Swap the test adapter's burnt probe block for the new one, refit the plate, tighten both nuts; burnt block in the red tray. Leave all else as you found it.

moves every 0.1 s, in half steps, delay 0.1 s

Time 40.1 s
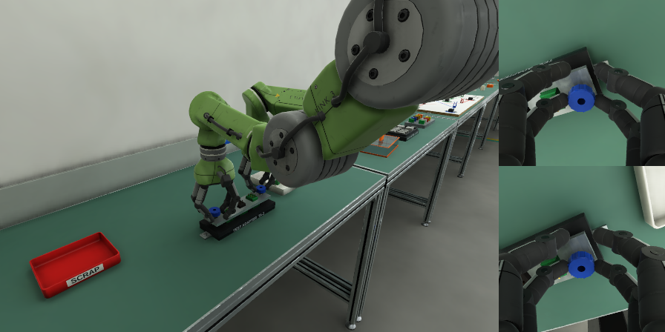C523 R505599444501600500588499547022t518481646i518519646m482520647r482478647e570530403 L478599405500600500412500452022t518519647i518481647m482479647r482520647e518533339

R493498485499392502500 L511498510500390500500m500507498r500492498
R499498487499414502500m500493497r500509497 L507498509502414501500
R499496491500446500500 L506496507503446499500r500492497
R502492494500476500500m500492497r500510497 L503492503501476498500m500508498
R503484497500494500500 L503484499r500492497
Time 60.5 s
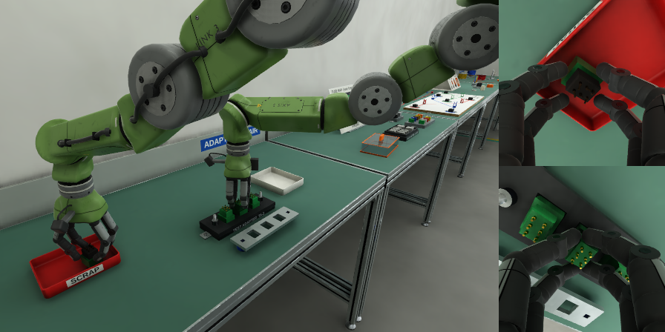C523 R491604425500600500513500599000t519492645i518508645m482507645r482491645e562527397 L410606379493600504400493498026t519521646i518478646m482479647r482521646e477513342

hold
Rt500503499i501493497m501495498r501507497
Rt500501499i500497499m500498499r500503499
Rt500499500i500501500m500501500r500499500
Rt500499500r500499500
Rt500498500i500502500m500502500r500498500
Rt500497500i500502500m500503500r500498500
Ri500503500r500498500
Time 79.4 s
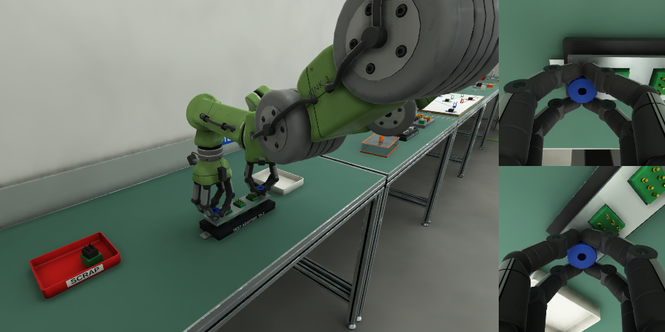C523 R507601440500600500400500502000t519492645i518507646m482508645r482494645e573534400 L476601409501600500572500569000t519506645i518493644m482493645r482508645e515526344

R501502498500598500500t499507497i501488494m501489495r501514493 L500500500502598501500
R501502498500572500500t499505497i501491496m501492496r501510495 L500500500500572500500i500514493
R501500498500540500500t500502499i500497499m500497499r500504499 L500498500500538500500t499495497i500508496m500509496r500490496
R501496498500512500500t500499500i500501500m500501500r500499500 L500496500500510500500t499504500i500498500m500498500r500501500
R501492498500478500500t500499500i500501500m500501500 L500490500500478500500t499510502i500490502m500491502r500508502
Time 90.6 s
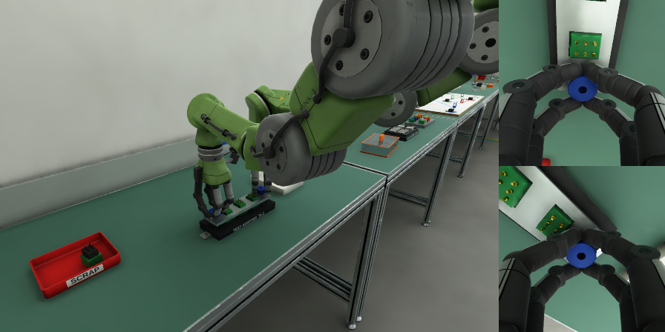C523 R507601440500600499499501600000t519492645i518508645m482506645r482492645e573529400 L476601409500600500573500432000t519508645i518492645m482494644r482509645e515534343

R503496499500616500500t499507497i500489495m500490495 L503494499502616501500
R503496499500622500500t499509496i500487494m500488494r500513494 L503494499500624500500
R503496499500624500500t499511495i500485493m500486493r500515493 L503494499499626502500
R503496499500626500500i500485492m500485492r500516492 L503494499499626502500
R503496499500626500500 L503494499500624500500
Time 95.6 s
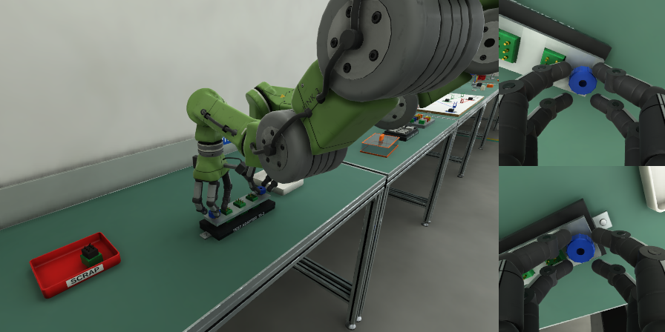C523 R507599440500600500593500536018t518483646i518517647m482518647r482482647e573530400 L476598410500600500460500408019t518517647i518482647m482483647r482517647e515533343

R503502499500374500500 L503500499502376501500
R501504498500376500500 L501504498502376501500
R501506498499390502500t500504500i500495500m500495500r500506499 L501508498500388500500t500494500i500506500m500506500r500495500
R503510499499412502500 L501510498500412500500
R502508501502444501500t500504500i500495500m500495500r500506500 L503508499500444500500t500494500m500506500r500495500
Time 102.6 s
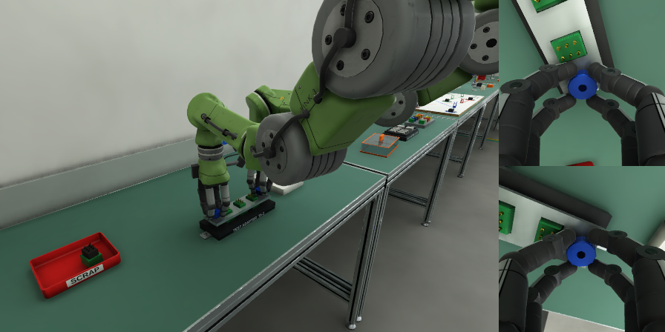C523 R507601440499600499536501593010t518487647i518513646m482513646r482487647e573529400 L476601409500600500541500409008t518512647i518488647m482487647r482512647e515534343

Rt500503499i500498499m500497499r500503499 Lt500492496i500512494m500510495r500489495
R503498499500504500500t500509497i500492496m500492496r500510495 L502498501502504501500t500492496i500512494m500511495r500488494
R503498499500522500500t500512495i500488494m500489494r500513493 L500498500502522501500i500511495m500510495
R503498499500546500500t500510496r500512494 L501496498500548500500t500492497i500512495m500511496r500487495
R503498499500580500500t500510496i500488495m500490496r500511495 L503496499500580500500m500510496
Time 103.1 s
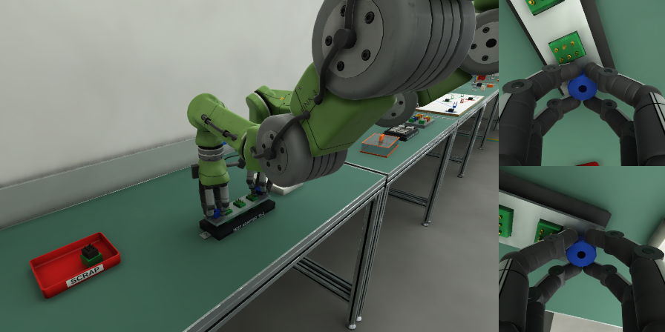C523 R507601440500600499545501589005t518489646i518510645m482508644r482493645e573529400 L476601409500600500531500405001t519509645i518491645m482492645r482509645e516534343

R502496501500606500500t500511495i500486494m500488495r500513494 L503496499500604500500
R502496501501616498500t500510496i500488495m500490496r500511495 L503496499500616500500t499492496i500514494m500511495r500487494
R502496501501620498500t500511495i500487494m500489495r500513494 L501496498499620502500t499491496i500516493m500512494r500485493
R502496501500620500500t500512495i500486494m500487494r500514493 L501496498499620502500i500517492m500514493r500484492
R502496501500620500500 L501496498500620500500t499491496i500517492
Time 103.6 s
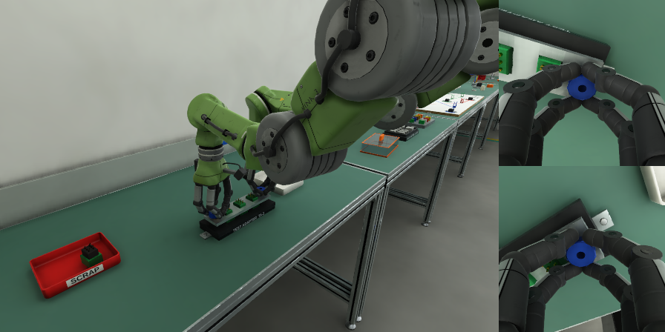C523 R507601440500600499596500527003t519490646i518509645m482507644r482493645e573531400 L476601409500600500451500413000t520507645i518491646m482493645r482508645e515533343

R502496501500620500500t499512494i500485493m500486493r500515492 L501496498500620500500i500516493m500513494r500486493
R502496501500620500500t499510495r500516492 L501496498500620500500t499493497i500515494m500511495r500488494
R502496501500620500500 L500496500500620500500t499494498i500513495m500510496r500489496
R501496503501620498500 L500496500500620500500t499495498i500512495m500509496r500491496
R503496503501620498500 L501496498501620503500t499497498i500510496m500507497r500492497e499488502
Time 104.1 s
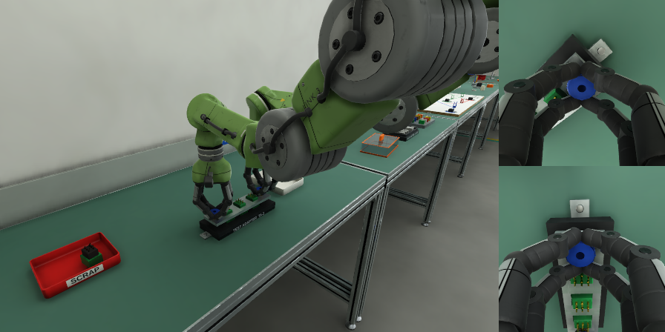C523 R507601440499600499563500422000t520493645i518507644m482507644r482493644e574532400 L476601409501600500401501511000t520506645i518491646m482492645r482507645e515532343

R504496501500622500500e499502502 L503498499501620503500t499498499i500507497m500505498r500495498
R504496501500622500500 L500498500499620502500t499499500i500506498m500504499r500496499
R504496501500620500500 L501496498500620500500t499500500i500505498m500502499r500497499
R504496501500620500500 L501496498500620500500i500504499m500502500r500498499
R506496502500620500500 L500498500500620500500t499501500m500502500r500498499
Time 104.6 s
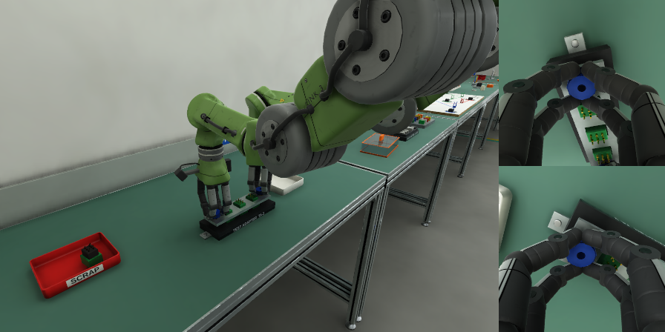C523 R507602440499600500462499407000t520494644i518507644m482507644r482494644e573533400 L476601409500600500461500592001t520507646i518490647m482491646r482508646e515531343

R506496500500620500500 L500498500499620502500i500503499m500501500r500498499
R504496500498616499500 L500498500501618503500i500504499
R504496500498596499500 L501498498502596501500
R504496500500570500500 L500498500500570500500m500498500r500498499
R504494500500538500500 L500498500500538500500
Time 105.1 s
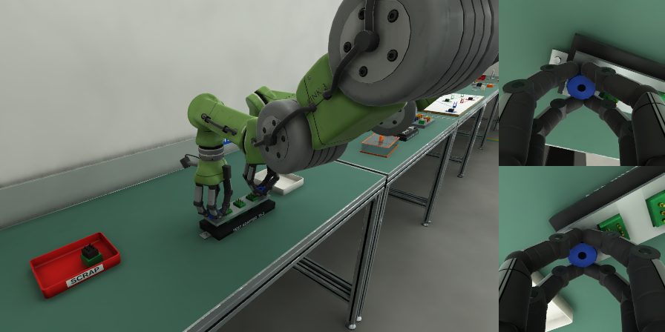C523 R507602440499600499404499471000t520495644i518507644m482507644r482496644e573534400 L476601409500600500547500588002t520507645i518488648m482495645r482510647e515530343

L500496500i500505498
R503494499500504500500 Lt499503501i500504498
hold
hold
L500496500502524501500
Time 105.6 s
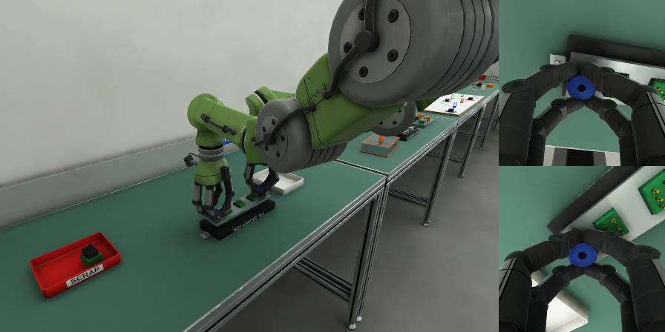C523 R507602440499600500401499488000t520494644i518507644m482507644r482497644e574534400 L476601409500600500561500579001t520506645i518488647m482496644r482510647e515529343

L500496500500546500500i500504499m500495502
L500496500500556500500
L499496502500554500500m500495502
L499496502502536501500
Lt498502501i500506498
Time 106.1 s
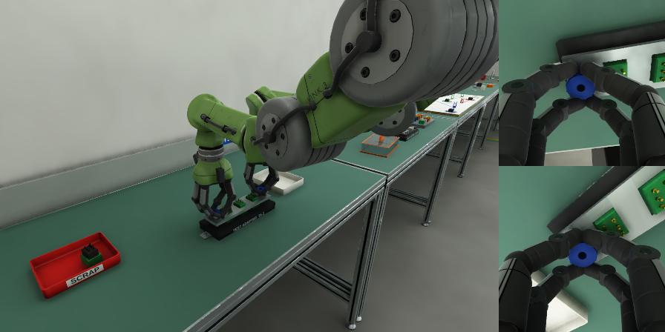C523 R507602440499600500401499487000t520495644i518507644m482507644r482497644e574534400 L476601409501600500586500552003t520507645i518487648m482498644r482510647e515529343

L497496501
hold
Rt499509496i500486493m500486494r500512494 Li500506498
Rt499504498i500491496m500492497r500506497 L497494501t499504501i500503498m500491502r500500499
R503492499t499494501i500503500m500503501r500494501 Lt499508501i500498499m500486503r500505500
Rt499488502i500511502m500511502r500485502 L497492501t499512501i500495499m500483503r500508500
R504488500t499487502i500512502m500512502r500483502 L497488501t499510501i500495499m500482504
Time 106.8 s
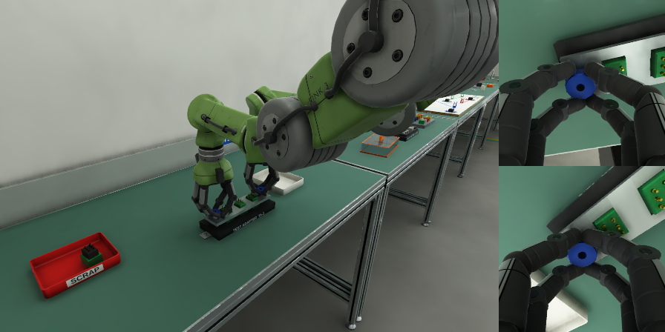C523 R507601440499600500401499487001t519492645i518509645m482508645r482496644e573534400 L476601409501600500587499549010t519512646i518485647m482496643r482513646e515529343

R505480498t499488502i500511502m500513502r500482503 L499480502499500502500i500495499m500485502
R503472497t499495501i500509502m500506501r500491502 L503474497i500497500
R507454498t500499500i500502500m500501500r500498500 L501454492500498500500i500499500m500499500
R519440501t500498500i500502500m500502500r500499500 L499438480500494500500t500503500i500497500m500499500r500503500
R544438503t500493500i500506500m500508500r500493500 L496438454500484500500t500508500i500492500m500495500r500509500
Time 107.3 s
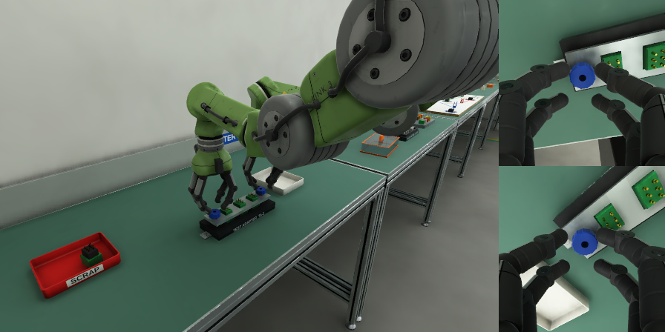C523 R508594440499600500401499488026t518479647i518521647m482520647r482479647e574534399 L476593409499600501587500550023t519520647i518481647m482478647r482519647e516528342

R571450505t500487500i500513500m500514500r500487500 L495450428498474499500t500513500i500487500m500488500r500514500
R593458507t500484500i500517500m500517500r500483500e529506491 L490460405498468499500t500516500i500483500m500484500r500517500e520498441
R603464510t500482500i500519500m500518500r500482500 L489464396498464499500t500518500i500481500m500482500r500519500
R598470511t500484500i500516500m500516500r500484500 L490470400498466499500t500516500i500483500m500483500r500517500
R585478506 L491478416498470499500i500488500
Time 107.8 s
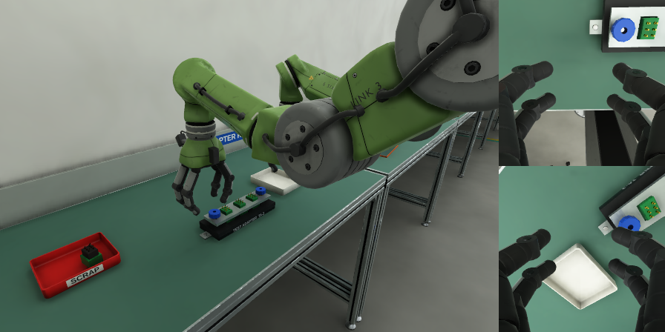C523 R528582443498600500401498488065t518459647i518540647m482539647r482460647e586535396 L473581388499600501572500569063t519540647i518461647m482461647r482539647e520527329

R560484505i500506499 L492484440498478499500
R537490503 L495490462498486499500
R518496502 L498496482
hold
hold
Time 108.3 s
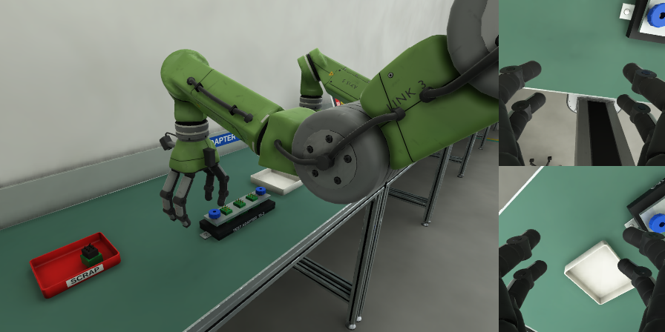C523 R540579444499600500401499488080t518452647i518548647m482547647r482453647e593536392 L472578377500600500562500579079t519548647i518452647m482453647r482547647e524527322

hold
R501498498
hold
L501500498
L501502498
hold
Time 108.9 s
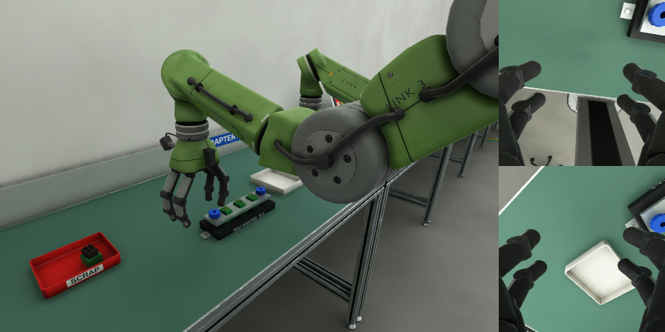C523 R540579444499600500401499488080t518452647i518548646m482547647r482453647e593536392 L472578377500600500562500578079t519548647i518452647m482452647r482547647e524527322

hold
hold
hold
hold
hold
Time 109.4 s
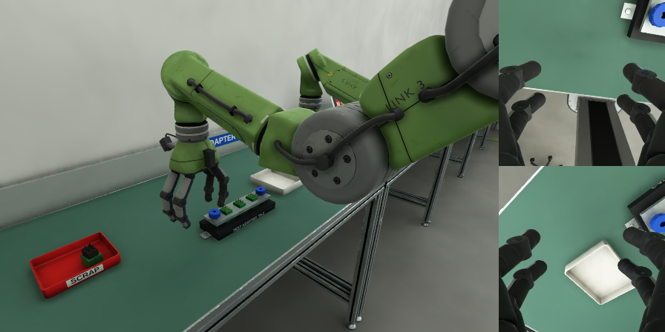C523 R540579444499600500401499488080t518452647i518548646m482547647r482453647e593536392 L472579377500600500562500578079t519548647i518452647m482452647r482547647e524528322

hold
hold
hold
hold
hold
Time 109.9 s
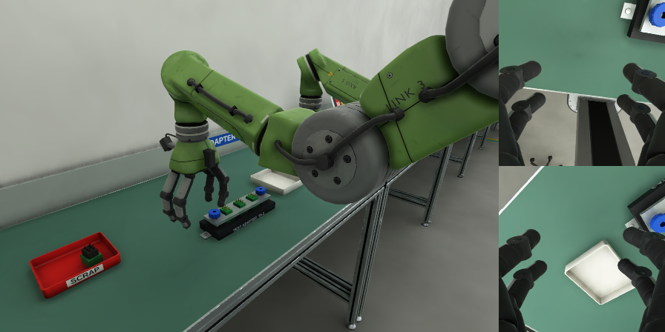C523 R540579444499600500401499488080t518452647i518548646m482547647r482453647e593536392 L472579377500600500562500578079t519548647i518452647m482452647r482547647e524528322

done
